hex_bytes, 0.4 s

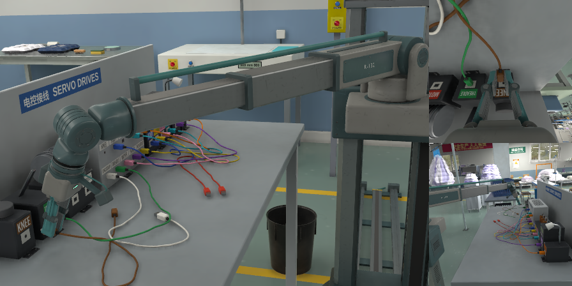R -348 469 982, -36 93 12, -30 0 -95, 14. Base. Camera 537, -1 30 96, 100 4 0

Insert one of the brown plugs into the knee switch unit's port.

79480F88E7E78037FBFFC800800800
